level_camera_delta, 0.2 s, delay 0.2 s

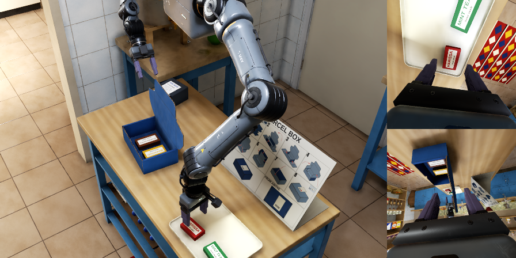R -198 1019 1546, 29 71 -64, 90 3 44, 60. L 2 1180 915, 0 100 0, -74 0 -67, 68. Base. Camera 1282, 0 65 76, 100 0 0

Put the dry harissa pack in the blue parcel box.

R500500500 L496537504500500500500 B500500500
